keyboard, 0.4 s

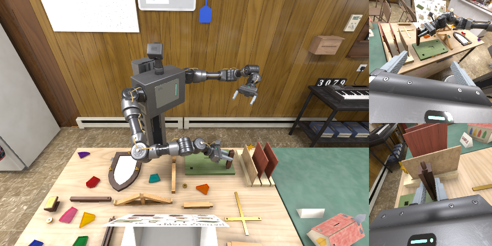R 267 755 651, 91 42 1, 1 0 -100, 23. L 395 589 996, -52 39 -76, -83 0 56, 110. Base. Camera 882, 1 62 79, 100 -1 0

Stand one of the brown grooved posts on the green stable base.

R> f7 x23
